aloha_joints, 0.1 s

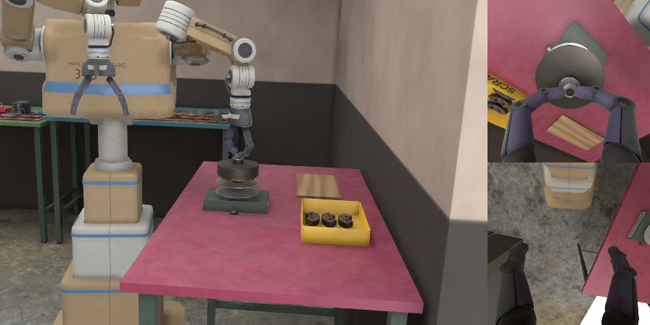R joints 127 -10 -98 98 -70 33 111, 284 7 280, 0 0 -100, 0 100 0, 126, tips 0 -74 146, 0 74 147. L joints 110 -17 113 122 66 7 -161, 307 409 153, 0 0 -100, -85 -52 0, 14, tips 0 17 129, 0 -13 130. Torso joints 539. Base. Camera 1871 270 513, -97 10 -23, 9 100 3
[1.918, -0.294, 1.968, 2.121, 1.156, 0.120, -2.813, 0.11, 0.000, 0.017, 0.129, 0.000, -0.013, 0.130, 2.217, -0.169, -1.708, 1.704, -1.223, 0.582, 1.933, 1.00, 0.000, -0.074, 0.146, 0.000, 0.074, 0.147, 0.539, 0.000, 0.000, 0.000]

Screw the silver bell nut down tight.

[1.914, -0.294, 1.965, 2.121, 1.159, 0.120, -2.847, 0.14, 0.000, 0.020, 0.129, 0.000, -0.016, 0.130, 2.218, -0.169, -1.708, 1.705, -1.224, 0.582, 1.933, 1.00, 0.000, -0.074, 0.146, 0.000, 0.074, 0.147, 0.539, 0.000, 0.000, 0.000]
